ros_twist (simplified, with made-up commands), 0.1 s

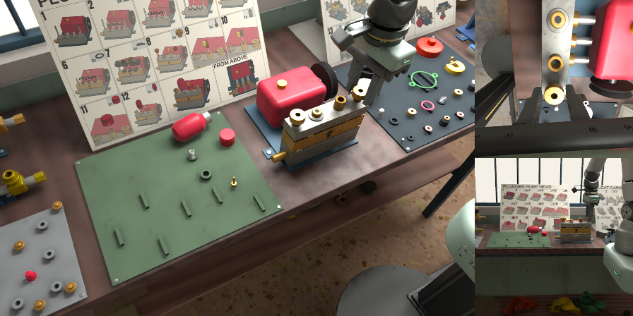R 144 -355 128, 0 0 -100, 13 -99 0, 33. Camera 587 5 621, -28 -53 -80, -89 45 1

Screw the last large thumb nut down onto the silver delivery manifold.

twist: {linear: {x: -0.001, y: 0.004, z: 0.001}, angular: {x: -0.02, y: 0.03, z: 2.12}}
gripper: {position: 0.033}
